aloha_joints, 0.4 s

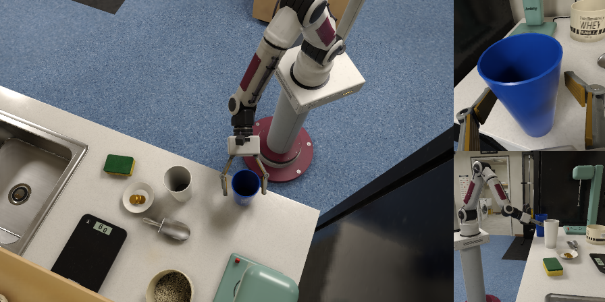R joints 68 28 122 116 48 28, 412 -483 90, 85 -33 -41, -34 -94 3, 112. Camera 632 -640 1064, -35 15 -92, 39 92 0
[1.192, 0.492, 2.121, 2.025, 0.842, 0.485, 0.78]

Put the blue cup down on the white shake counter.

[1.228, 0.432, 2.154, 1.956, 0.837, 0.534, 0.98]
